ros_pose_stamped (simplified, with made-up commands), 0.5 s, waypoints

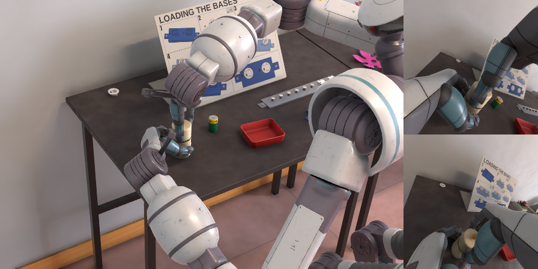R 559 329 91, 0 0 -100, 69 -72 0, 49, tips 21 23 154, 30 93 155, 5 91 155. L 558 334 36, 0 -87 -50, -100 0 1, 47, tips 22 -26 153, 30 -93 155, 6 -94 155. Camera -585 1274 1214, 59 -53 -61, -64 -76 4
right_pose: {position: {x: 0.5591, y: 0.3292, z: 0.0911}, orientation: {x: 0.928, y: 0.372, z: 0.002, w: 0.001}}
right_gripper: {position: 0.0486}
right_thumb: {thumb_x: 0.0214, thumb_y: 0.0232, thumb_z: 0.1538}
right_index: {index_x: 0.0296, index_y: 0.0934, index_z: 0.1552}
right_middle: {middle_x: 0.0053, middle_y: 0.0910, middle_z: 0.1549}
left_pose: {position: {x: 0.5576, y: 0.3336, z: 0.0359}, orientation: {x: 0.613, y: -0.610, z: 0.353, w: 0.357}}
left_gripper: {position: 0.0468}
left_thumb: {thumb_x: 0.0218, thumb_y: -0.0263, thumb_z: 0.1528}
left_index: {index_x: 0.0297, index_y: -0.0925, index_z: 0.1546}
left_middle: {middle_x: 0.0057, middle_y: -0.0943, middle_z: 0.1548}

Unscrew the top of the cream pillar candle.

right_pose: {position: {x: 0.5570, y: 0.3294, z: 0.0907}, orientation: {x: 0.740, y: 0.673, z: -0.002, w: 0.001}}
right_gripper: {position: 0.0312}
right_thumb: {thumb_x: 0.0227, thumb_y: 0.0368, thumb_z: 0.1513}
right_index: {index_x: 0.0299, index_y: 0.0821, index_z: 0.1529}
right_middle: {middle_x: 0.0064, middle_y: 0.0854, middle_z: 0.1529}
left_pose: {position: {x: 0.5578, y: 0.3334, z: 0.0356}, orientation: {x: 0.613, y: -0.609, z: 0.352, w: 0.359}}
left_gripper: {position: 0.0319}
left_thumb: {thumb_x: 0.0247, thumb_y: -0.0541, thumb_z: 0.1452}
left_index: {index_x: 0.0291, index_y: -0.0750, index_z: 0.1508}
left_middle: {middle_x: 0.0063, middle_y: -0.0857, middle_z: 0.1527}
